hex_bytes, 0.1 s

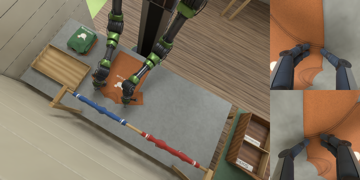R -229 1137 311, 0 100 0, 75 0 66, 29, tips 0 -24 146, 12 22 146, -12 22 147. L -13 1136 185, 1 100 0, -21 0 -98, 27, tips 0 23 145, 12 -22 147, -12 -22 147. Base. Camera 1157, 5 97 24, 100 -5 0

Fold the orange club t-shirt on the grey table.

802802816800800800C718008008008008008008008008008037FF813800800800C82800800800800800800800800800800800800
